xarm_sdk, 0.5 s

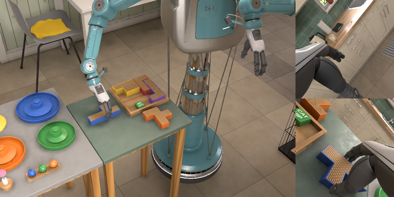R 153 -558 35, 0 -1 -100, 97 26 0, 73, tips 15 4 124, 21 92 126, 4 93 125. L 472 -28 413, 0 0 -100, -100 0 0, 96, tips 15 12 123, 21 -106 124, 4 -106 125. Base. Camera 1440 -773 1237, -71 24 -66, 31 95 1
right.set_servo_cartesian([153.5, -558.5, 35.0, -179.8, 0.8, 104.8])
right.set_gripper_position(646)
right.move_thumb(14.9, 4.4, 124.4)
right.move_index(21.4, 92.0, 125.7)
right.move_middle(4.0, 92.6, 125.2)
left.set_servo_cartesian([472.3, -27.7, 413.0, 180.0, 0.0, -89.9])
left.set_gripper_position(850)
left.move_thumb(15.2, 12.0, 123.1)
left.move_index(21.2, -105.7, 124.2)
left.move_middle(4.1, -106.2, 125.3)
base.move(0.0, 0.0, 0.0)

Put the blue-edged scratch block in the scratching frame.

right.set_servo_cartesian([158.1, -546.5, 82.5, -179.7, 0.9, 99.3])
right.set_gripper_position(518)
right.move_thumb(16.3, 32.0, 122.1)
right.move_index(21.0, 72.9, 125.6)
right.move_middle(4.0, 83.5, 125.1)
left.set_servo_cartesian([472.1, -27.5, 412.8, 180.0, 0.0, -89.9])
base.move(0.1, 0.1, 0.0)
